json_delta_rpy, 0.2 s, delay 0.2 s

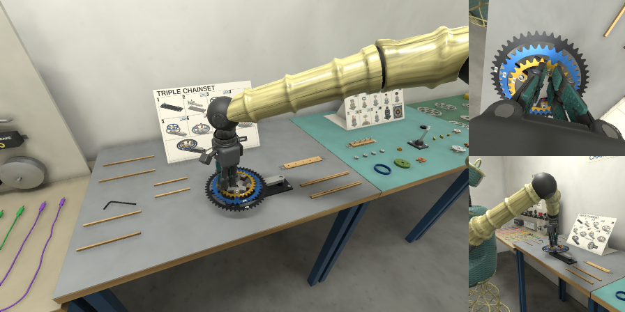R 614 57 934, 0 -1 -100, 87 50 0, 14. Base. Camera 137 5 1384, 81 5 -59, 6 -100 0

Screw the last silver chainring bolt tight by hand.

{"arm": {"position": {"x": 1.6, "y": 3.7, "z": 0.5}, "rotation": {"roll": 0.1, "pitch": 0.0, "yaw": 22.4}}}
